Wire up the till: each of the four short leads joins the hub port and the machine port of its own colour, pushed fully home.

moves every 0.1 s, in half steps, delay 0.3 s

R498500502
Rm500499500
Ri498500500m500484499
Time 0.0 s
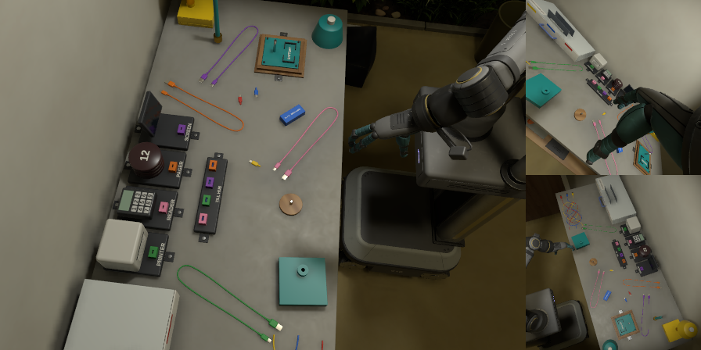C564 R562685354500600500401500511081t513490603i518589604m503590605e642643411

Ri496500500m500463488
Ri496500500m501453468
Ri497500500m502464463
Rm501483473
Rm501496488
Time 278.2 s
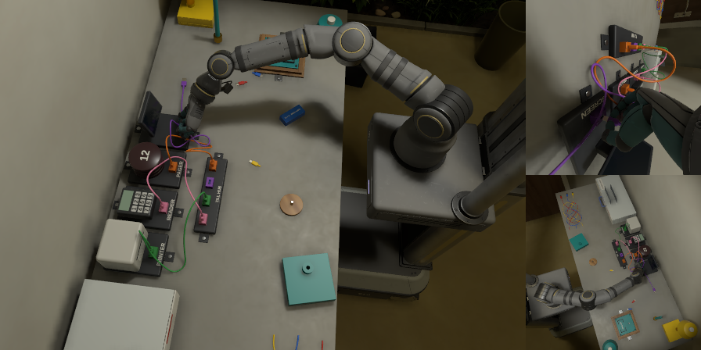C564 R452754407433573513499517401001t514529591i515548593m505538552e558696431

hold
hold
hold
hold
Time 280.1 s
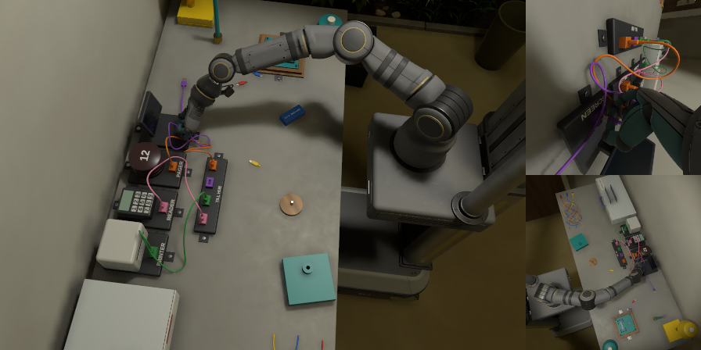C564 R451754407431571516492515401001t514529591i519547593m505538552e558695430

R504504504467500519500t503516491i503485489
R504504506456500522500i504484489
R505504510452500524500t504518489i504482487
R505502508461500519500t505520488i505481486
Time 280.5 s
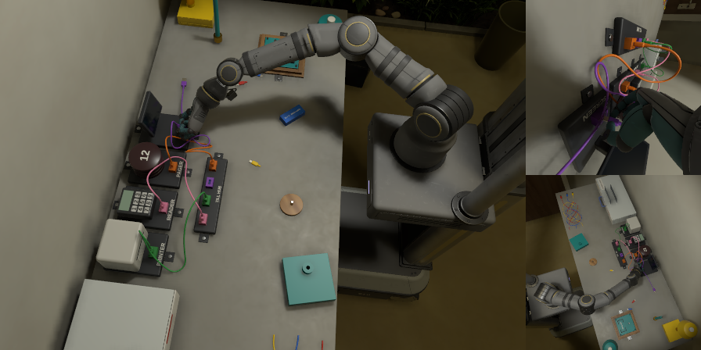C564 R452754407424563513492511401001t513529591i516548593m505538552e562696435

hold
hold
hold
hold
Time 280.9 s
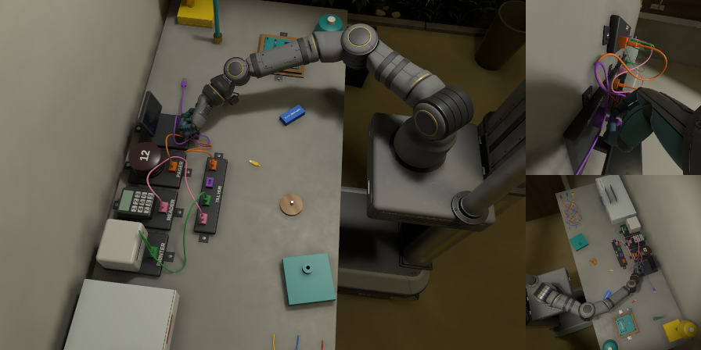C564 R452754408417556500492488401001t513529591i515548593m505538552e567710442

hold
hold
R500496500
R500490500
R500490498507500493500
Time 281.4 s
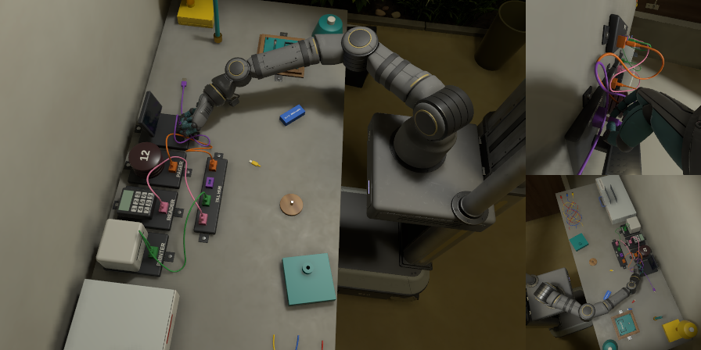C564 R452754408416555498492484402001t513529591i515548593m505538552e568713443

R500492498517500485500t504516491i504484489
R498494496524500480500t503511494i503488492
R496496498528500478500t502510495i502489493
R496498496528500476500i502489494
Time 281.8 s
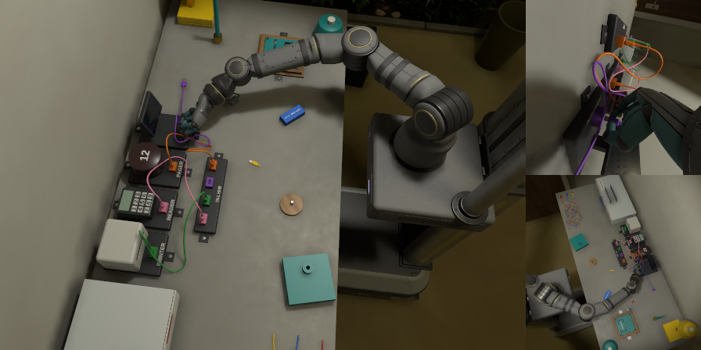C564 R452754408417555498492485402001t513530591i515548593m505538552e568712443

R496498498528500476500t502510495
R496498498528500476500
R496498498528500478500
R496498498521500484500
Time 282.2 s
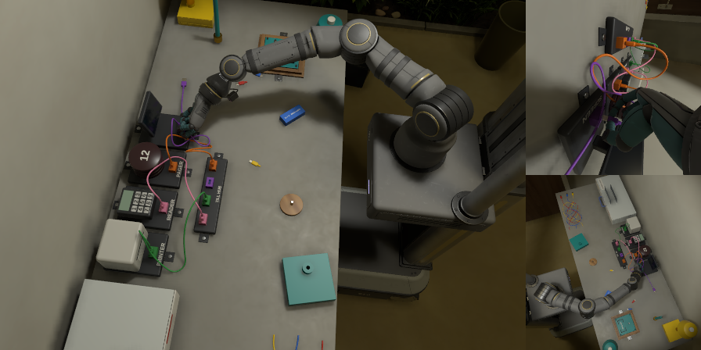C564 R452753407423564506491499400001t514529591i520547593m505538552e564702438

R498498500513500491500
R500498500
hold
hold
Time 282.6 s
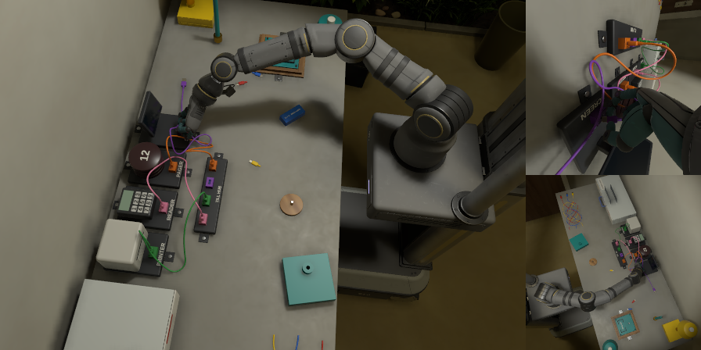C564 R452754407431571516492515401000t512529591i523546593m505538552e559695431

hold
hold
hold
hold
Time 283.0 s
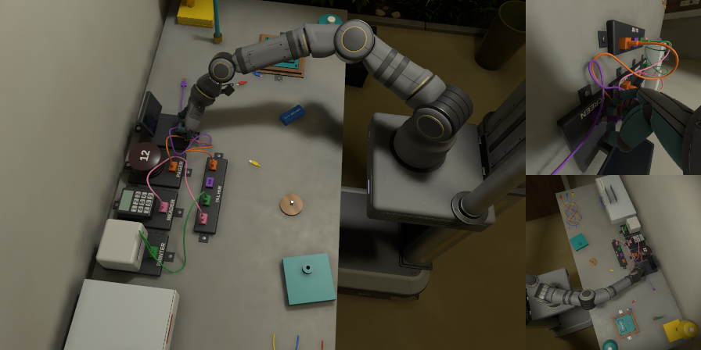C564 R452754408433572518493517402000t512529591i523546593m505538552e558694430

R504482502500502498500
R508464503498506494500
R523450510497518482500
R540448519492530473500
R564452525489542463500
R585456529484552457500t504512493i495490493
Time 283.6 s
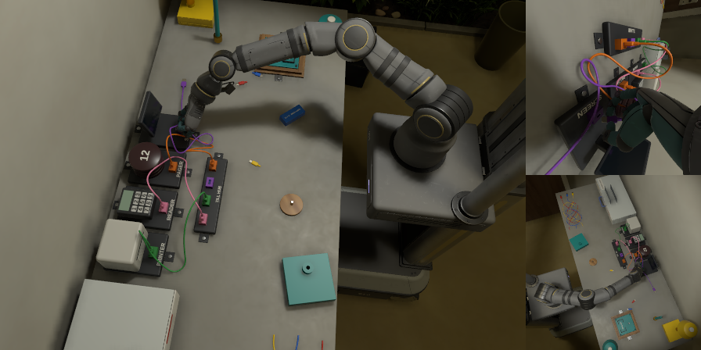C564 R452751408434573518491517402000t512529591i523546593m505538552e559692430

R600464524478556456500t504514492i495489492
R610476517474558454500t504516491i497486490
R613488509470558456500t504517490i502482487
R612498501466558459500t504519488i503481485
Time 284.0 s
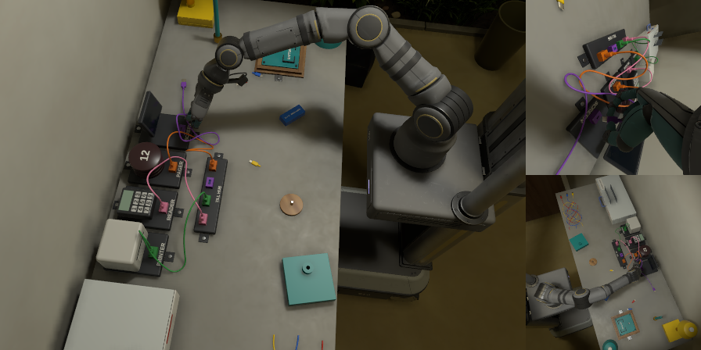C564 R463744411454585526473514405001t512529591i519547593m505538552e563681429

R610508493465560463500t505520488i504480485
R607516487463560465500
R601524482461560467500e555464508
R593532478457558469500e549476512
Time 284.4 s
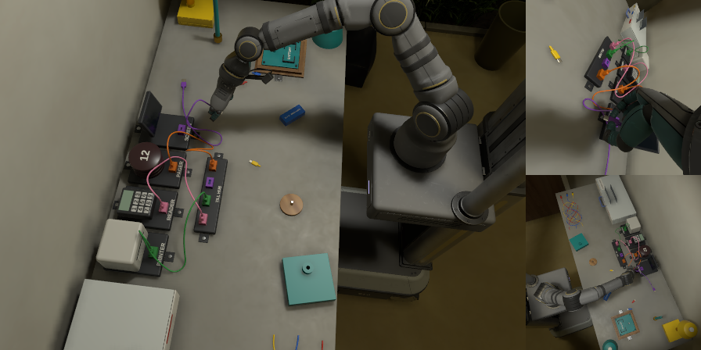C564 R481742412482596521447509415000t512530591i516547592m505538552e573668428

R580540477456558474500e542488519
R568546474456558476500t504520488
R552550474456558480500t502516490i503484489
R536554473454558482500t502514492i503486491
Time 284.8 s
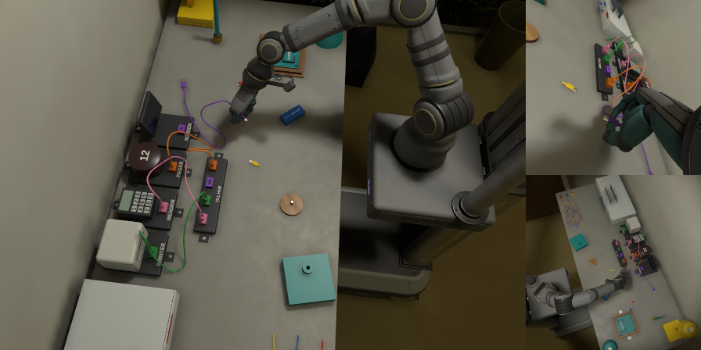C564 R495745410501600506427504432000t512529591i516546592m505538552e581662429

R520556476457554486500t502510495i502490494
R510556479459550487500
R507556485465540491500
R505554492473532494500
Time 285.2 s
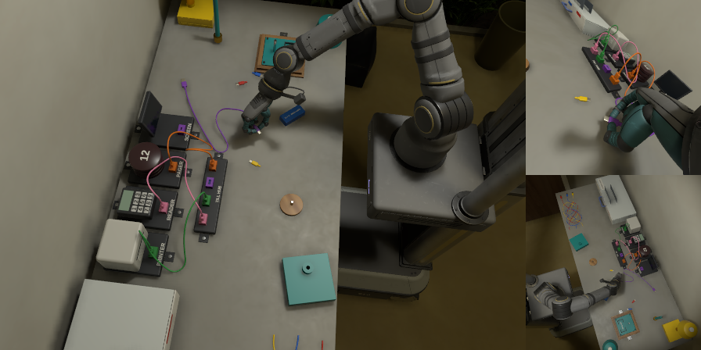C564 R505754404510597477408500461000t511529591i516546592m505538552e586662432

R504540496
R502524498492510499500
hold
Rt501510495
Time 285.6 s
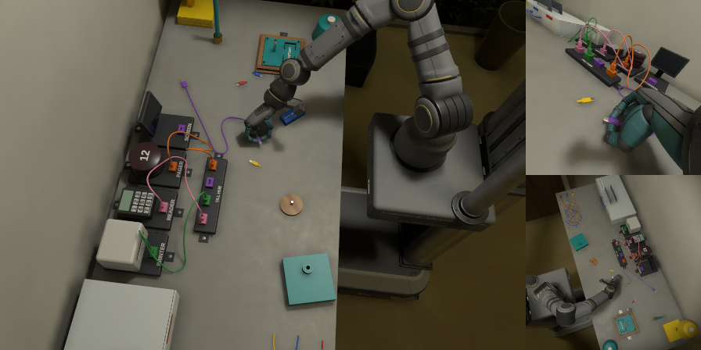C564 R506762401508590457402500482001t511529591i515546592m505538552e586669440

hold
hold
R498498502t501505498i501495497
Rt501500500i500499500
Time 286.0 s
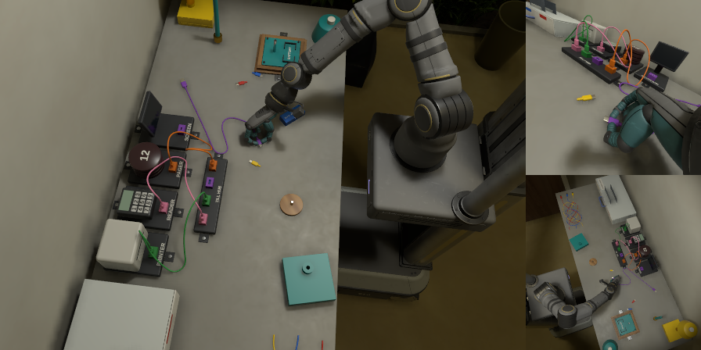C564 R506764401507589455401500484001t511529591i515546592m505538552e586672442

Rt501499500i500501500
R498496502498500500500t501498500i500502500
R498482506492500499500t500498500
R497466512484500497500t500498500i500502500
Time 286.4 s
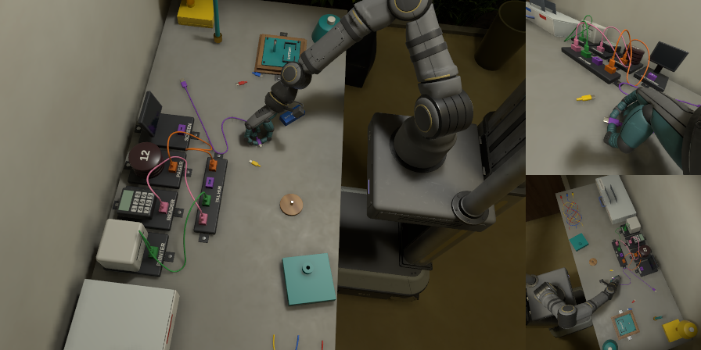C564 R506764401507589455401500484002t510528591i515547593m505538552e586672442

R496456526471500494500t499496500i499503500
R493456541461500493500t500497500
R494470547457500493500t502500500i500503499m500499504
R493488543459500495500t503502500i500502499m500498506
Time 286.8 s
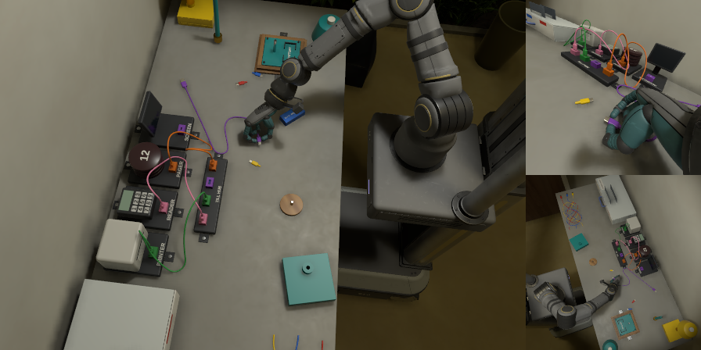C564 R506761402508587451401500484006t511525591i515549593m505538552e587672442

R496498528472500496500m500499507
R497502516484500497500t502502500m500500505
Rm500500504
Rm500500503
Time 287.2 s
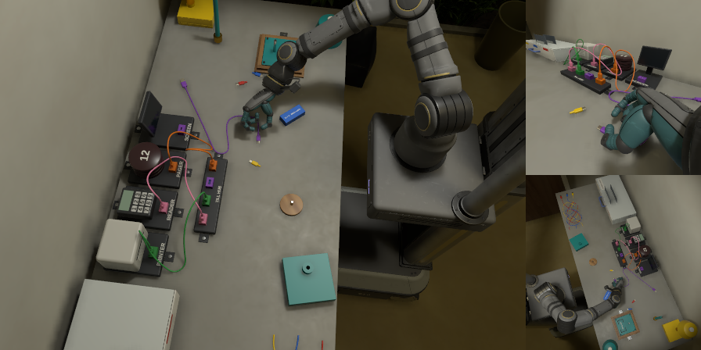C564 R505756408510574434401500485008t513524591i515553592m505536557e589677446

hold
R500500500
hold
hold
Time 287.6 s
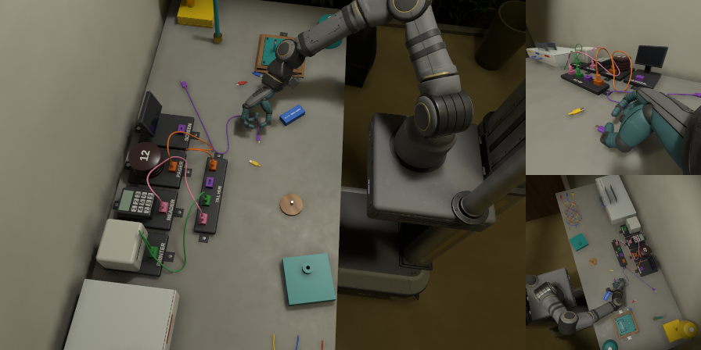C564 R505756409511571430401500484006t514526591i515553592m505536561e589680448

hold
R503508488500510500500
R506520475500518500500
R508530469500524500500
R508536473500522500500
R505534484500516500500
R501530490
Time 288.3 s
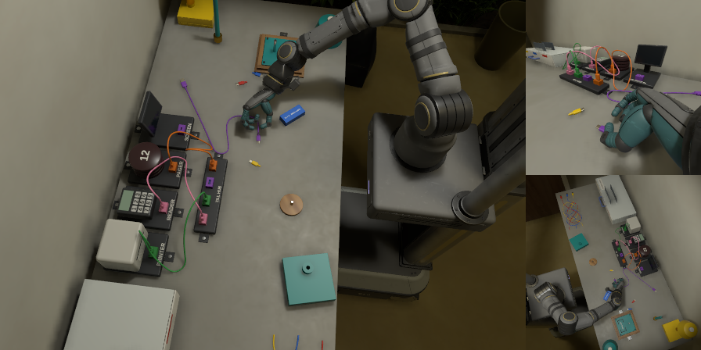C564 R505757408510571430401500487006t514526591i515553592m505536562e590680448

R500522496
R500518498500502500500
hold
hold
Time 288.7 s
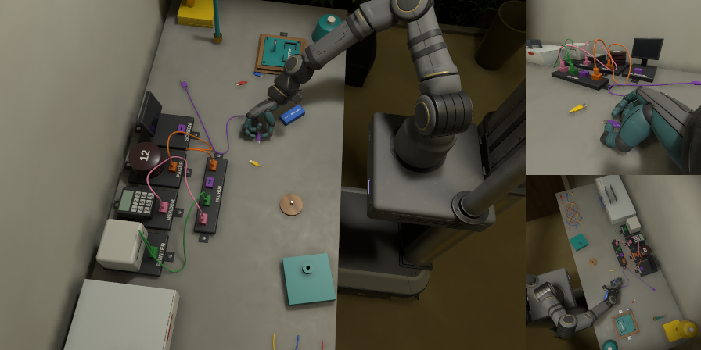C564 R506763404502571429400500498006t514526591i515553592m505536562e592684451

hold
hold
Rm500500501
Rt500500499
Rm500501502
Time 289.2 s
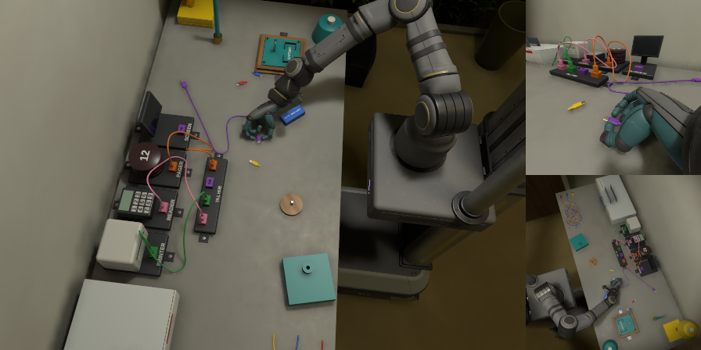C564 R506764404501571430400500499006t515526590i515553592m505536561e592685451

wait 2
Rt500504500i500495500m500500501
Rt500504501
hold
Rt500498500i500497500
Rt500505497i501494497m499500500
Rt501512493i502488492m500500498
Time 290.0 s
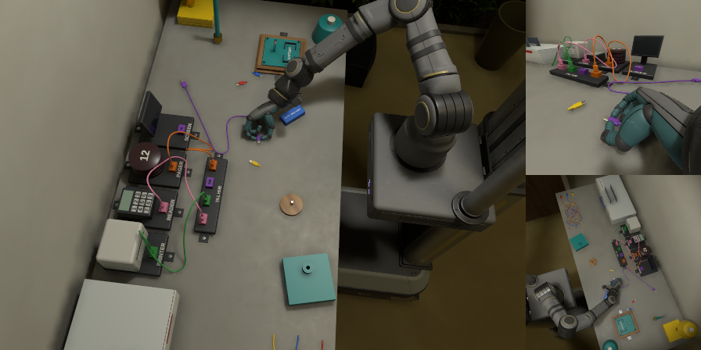C564 R506764404501571430400500499002t515528590i515550592m506537561e592685451

Rt502518490i504484489m500500497
hold
Rt502518489i500484489m500500497
Rt502518490
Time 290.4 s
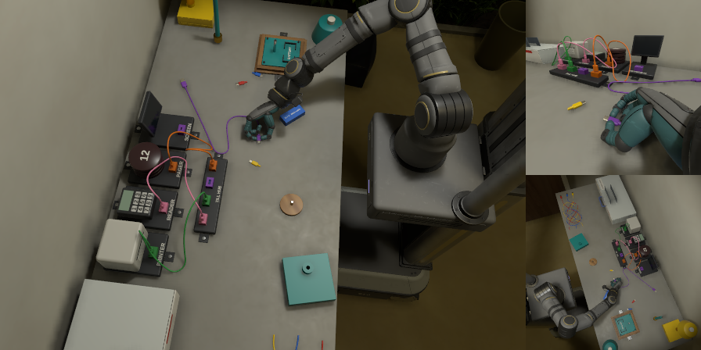C564 R506765404501571430400500499001t515528590i519548591m505537560e592685451

Rt502518489m500500497
hold
hold
R498478500m500500498
R496448500502498500500
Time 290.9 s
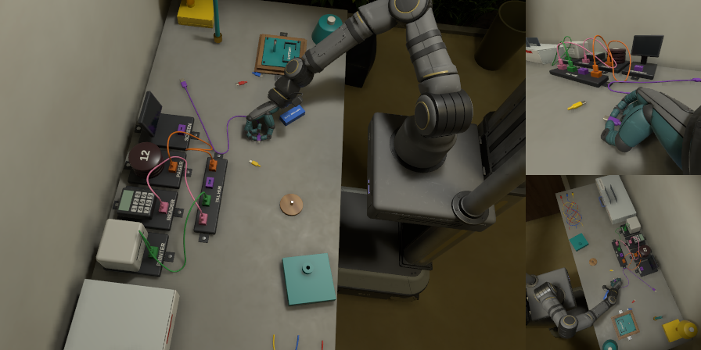C564 R506765404501571429400500499001t515529590i516548591m505537556e592685451

R492404501510490501500t502516490i503485490m500501498
R486372499520478500500t501512493i502489493
R474354498532464503500t501512494
R463350495541452505500t501514492i502487492
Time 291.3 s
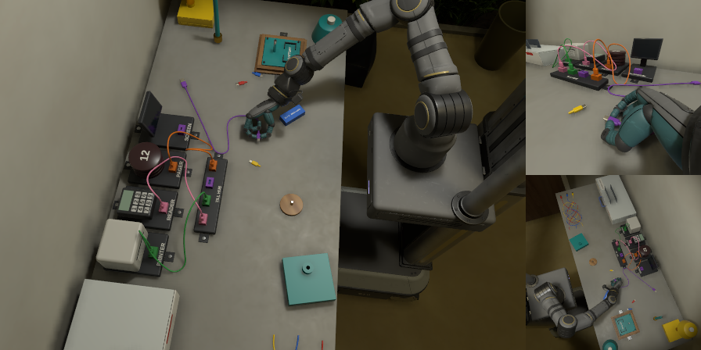C564 R506761404501571430400500498001t515529590i516548591m505537554e592683451

R455358494547446508500t502516491i503486491
R447370494549442510500t502517490i502484489
R441388495551440512500t502513492i502487492
R435404495549440514500t501509495i502491495m500501499
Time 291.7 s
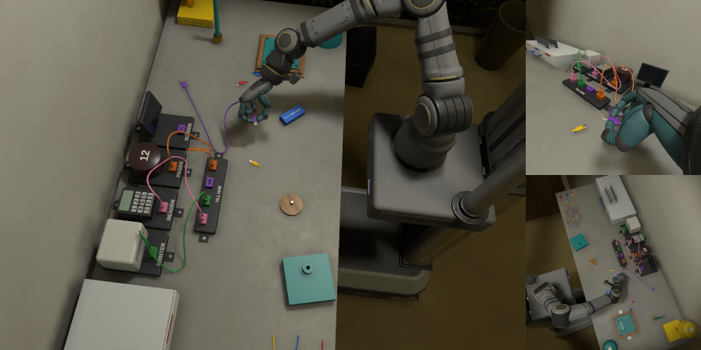C564 R502740405511582444402500480001t515529590i517548592m505538553e591666439

R431422496550440518500t501508496i501492496
R428438498548442520500t501509495i502491495
R426456498546442524500t501511494i502490494
R424470500544442526500t501513493i502488492m500499501
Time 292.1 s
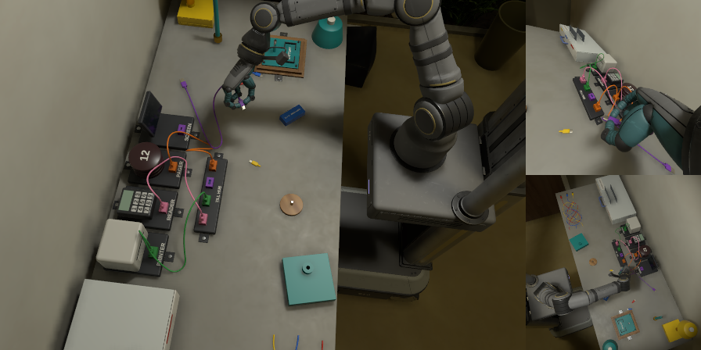C564 R493723405519594473413503450002t515529590i516548592m505538552e583660428

R422488500544442528500t502515492i500486491
R422502500543442533500t503516491i499485490
R422518500541442535500t503518490i502483488
R424532502539442539500t503518489
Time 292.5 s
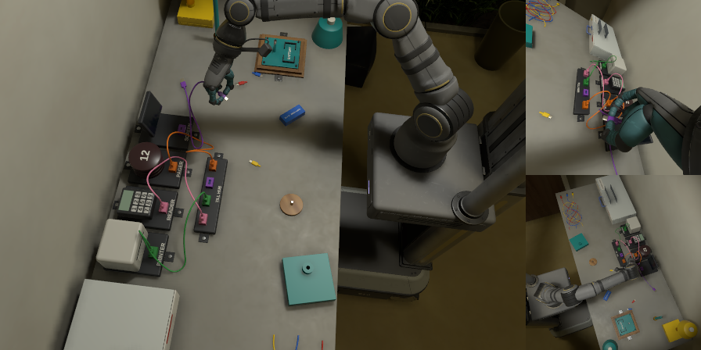C564 R483716405513599498430508429002t515529590i520548592m505538552e572665423

R428550502537442541500
R430564504534442543500
R436582503530444548500
R440596505526444550500
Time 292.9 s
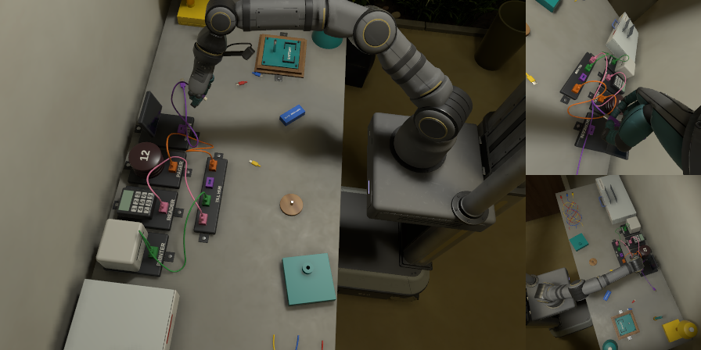C564 R469719406488597523456516412000t516530590i515548592m505538553e562672419

R450606506520448551500
R458610507516452549500
R470604506509464535500
R478588504506478522500
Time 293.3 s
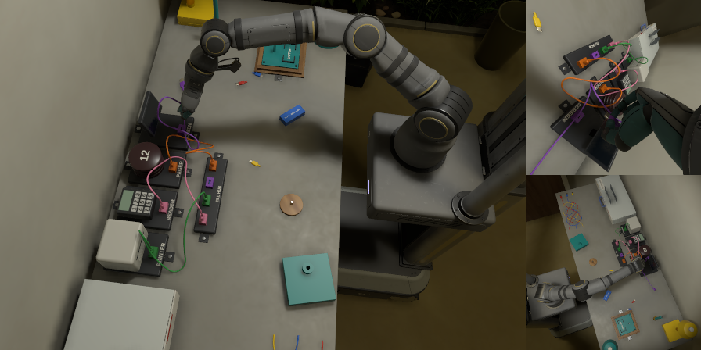C564 R458731407457585530479523405000t516530589i515548591m505538553e559678420

R488560501t502515492i504485490
Rt501510495i502489493m500501499
Rt501506497i502493496
hold
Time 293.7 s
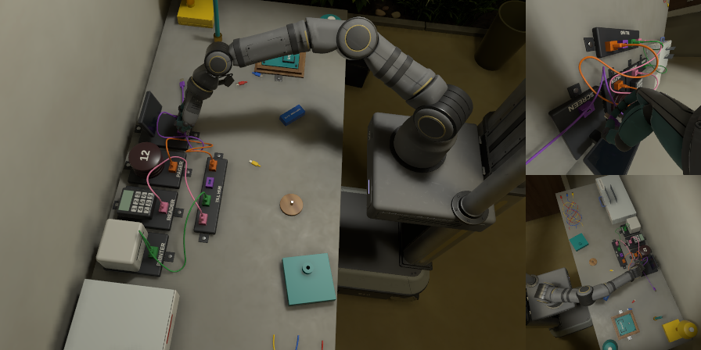C564 R452746408438574524493525404000t516530589i515548591m505538553e558687426

hold
hold
hold
hold
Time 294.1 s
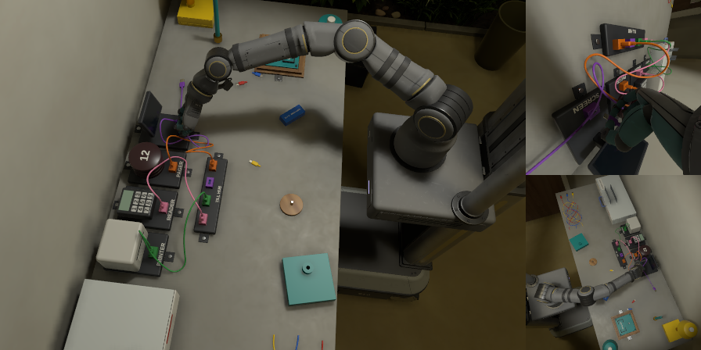C564 R452749407437574524493526404001t515529590i517548592m505538552e557689426

hold
hold
R500500500498500502500
R500504502495496510500
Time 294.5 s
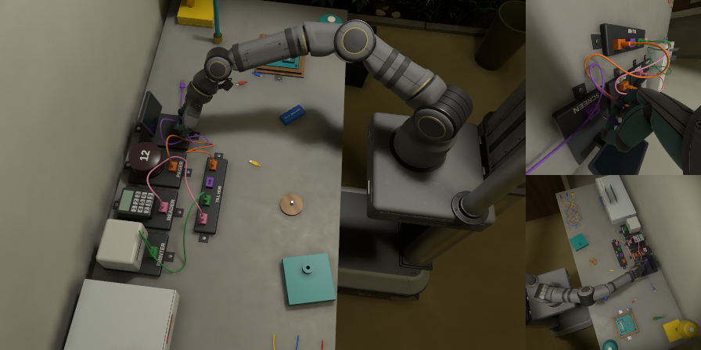C564 R452749408437574524493526404001t515529590i517548592m505538552e557689426

R500508502494492521500
R502512502490488529500
R502512502491486533500
R502510502489486535500
R502510502489486535500t502509496i500491495m500499501
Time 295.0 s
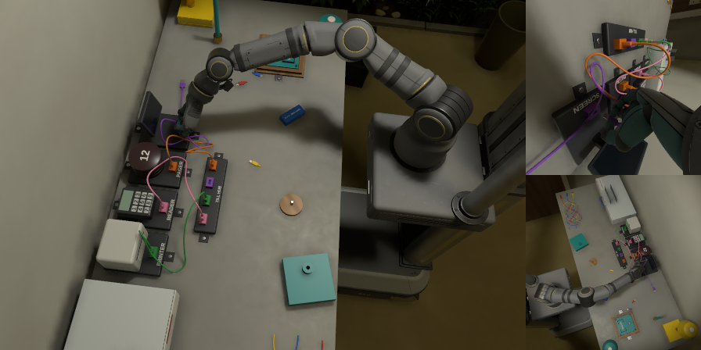C564 R452750407434571522494524403001t515529590i517548592m505538552e558690428

R500512502489486535500t502508497i500492496
R500512502489486535500
R500508502492490527500
Rt500509496i501491495
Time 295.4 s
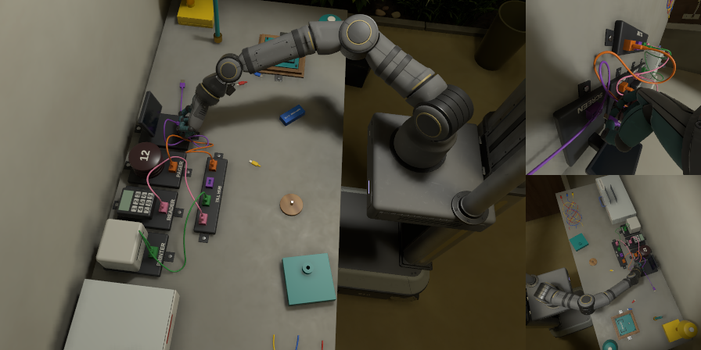C564 R452751407421560513497518402001t515529590i517548592m505538552e563696436

hold
hold
hold
hold
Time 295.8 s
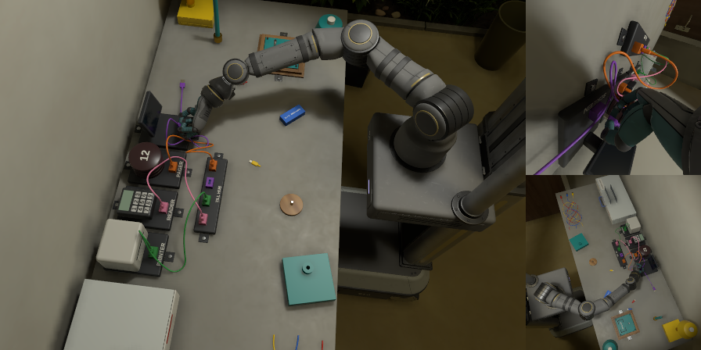C564 R451752407412547505501513401001t516529590i517548592m505538553e566706441

hold
hold
hold
R498500500490504497500
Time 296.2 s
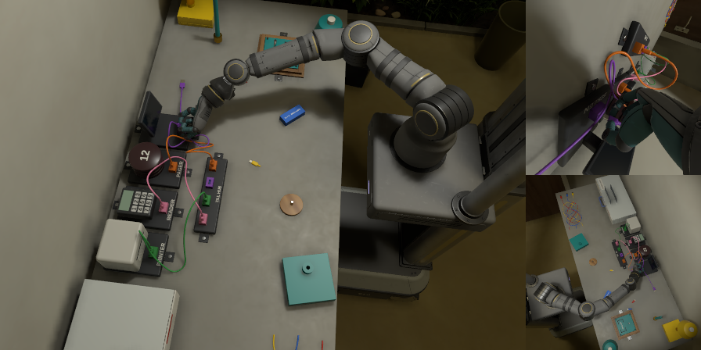C564 R451752407412546505501513401000t514530590i518548592m505538553e566707441

R496500500482508495500
R496502500482510495500
hold
R500502500494504498500
R502502502
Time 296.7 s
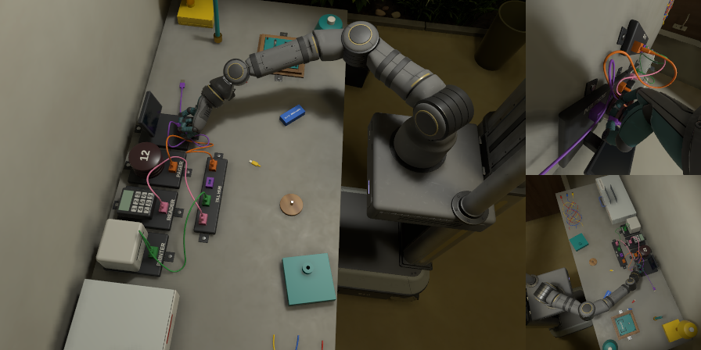C564 R451753407412548505500509400000t514530590i518547592m505538553e566708441

hold
hold
hold
hold
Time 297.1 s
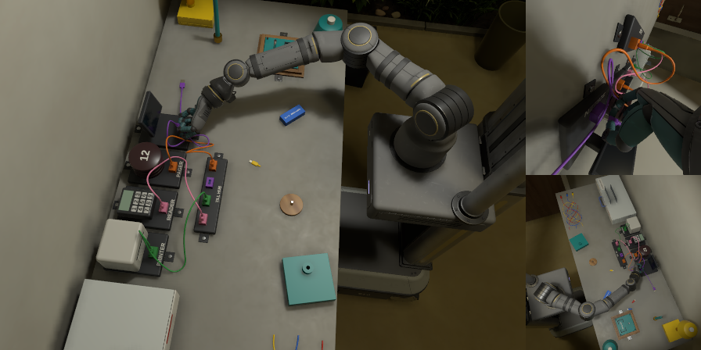C564 R451753407413549505497504400000t514530590i518547592m505538553e567709442

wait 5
R500500500
R500502498500498500500
hold
R500502498
R500502498
R500502498
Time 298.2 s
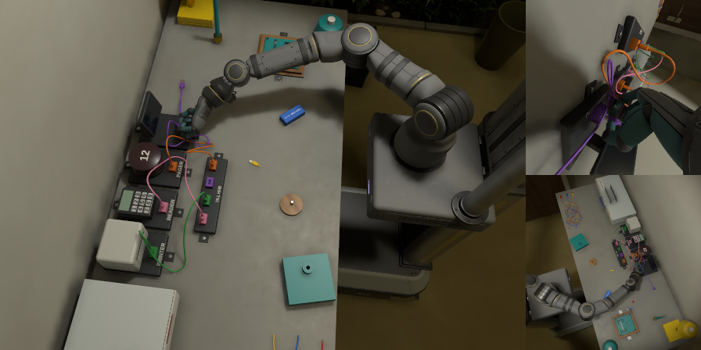C564 R451753407413549505497504400000t514530590i518547592m505538553e567709442

R500502498t502510496i499490495
Rt502509496i499491495
hold
hold
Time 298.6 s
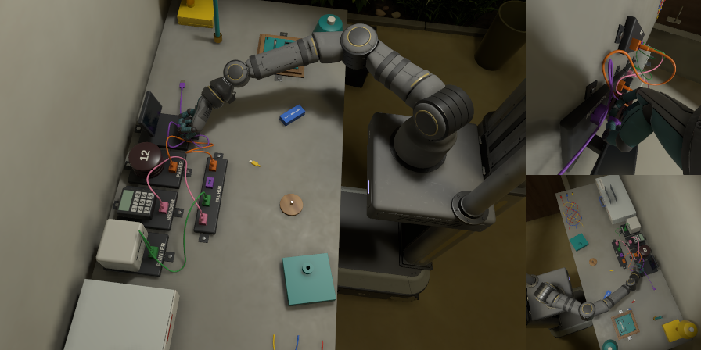C564 R451754407413549504498504400000t514530590i518547592m505538553e566709442

hold
hold
hold
hold
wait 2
